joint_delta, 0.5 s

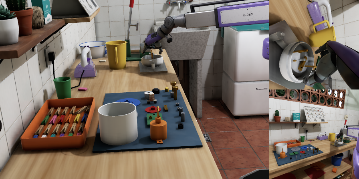R joints 68 83 148 3 -36 -47, 329 -715 88, -26 -43 -87, 84 -55 2, 51, tips 15 0 123, 15 96 121, 6 36 87, -9 31 78, -18 32 70. Torso joints 687. Base. Camera 1371 894 513, -47 -82 -32, -86 51 -6

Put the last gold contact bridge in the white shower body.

R500504499510492492510t500494499i500504499m500500500r500500499l500500501 B500500500
